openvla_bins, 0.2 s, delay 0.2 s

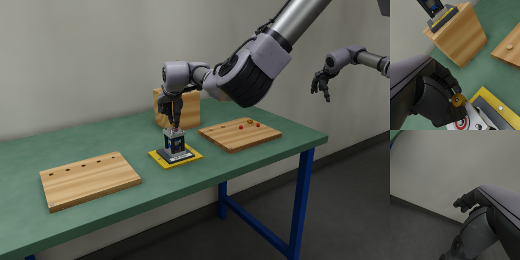R 581 -161 1393, 22 85 48, -17 -45 88, 96, tips 15 -12 123, 26 105 124, 5 106 125, -16 106 122, -40 102 103. L -69 -28 1067, 2 92 40, 28 38 -88, 22, tips 15 -28 125, 22 -65 125, 5 -65 125, -11 -40 66, -27 -38 59. Base. Camera 1365, -3 -92 -40

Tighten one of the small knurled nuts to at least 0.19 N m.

128 128 128 128 128 128 255 128 128 128 128 128 128 128 128 128 128 128 128 128 128 128 128 128 128 128 128 128 5 130 109 119 127 138 124 128 137 124 128 128 126 128 128 126 128 128 128
